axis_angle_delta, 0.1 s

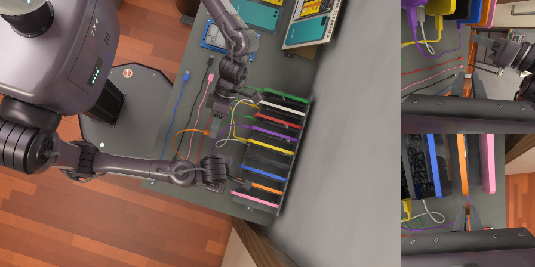R 495 -152 106, 21 0 -98, 1 -100 0, 7. L 420 -39 161, 1 -82 -58, 1 -58 82, 16. Base. Camera 429 -171 1334, -4 10 -99, 95 31 0

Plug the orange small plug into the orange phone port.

right position: 0.9 0.0 0.0; rotation: -0.57 -0.82 0.00 0.5; gripper: 0.0
left position: 0.0 0.0 0.0; gripper: 0.0
base: 0.0 0.0 0.0
